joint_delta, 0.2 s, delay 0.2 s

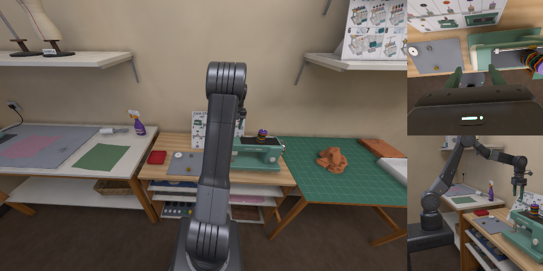R joints 7 40 64 0 76 -7, 624 -133 302, 0 0 -100, 1 -100 0, 63. Torso joints 482. Base. Camera -81 5 776, 79 5 -62, 7 -100 0

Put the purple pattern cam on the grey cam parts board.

R593521425497555407500 B500500500
